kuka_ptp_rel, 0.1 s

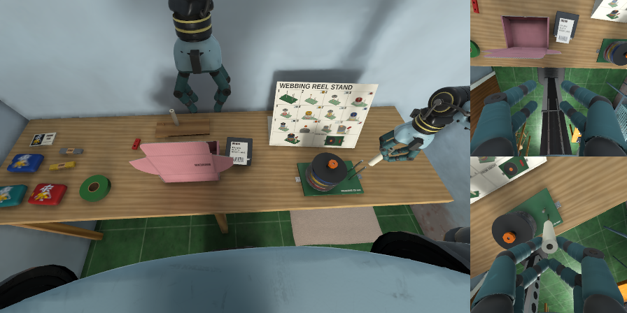R joints 45 87 -64 87 -91 74 -59, 390 -533 1068, -4 1 -100, -51 -86 1, 14, tips 19 -14 131, 19 17 132, -19 6 128, -19 -5 128. L joints 135 9 -129 87 -35 76 -40, 442 31 1296, -12 0 -99, -3 -100 0, 36, tips 18 26 131, 19 -26 131, -19 -26 131, -19 26 131. Torso joints 920. Base. Camera 120 -8 1603, 49 -4 -87, -9 -100 0

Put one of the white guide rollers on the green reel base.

R: PTP_REL {A1 -0.44, A2 -0.73, A3 -0.25, A4 -0.67, A5 -0.30, A6 -0.72, A7 0.00}
R: GRIP(0.4)
L: PTP_REL {A1 0.03, A2 0.07, A3 -0.01, A4 0.08, A5 -0.01, A6 -0.03, A7 -0.01}
L: GRIP(36.0)
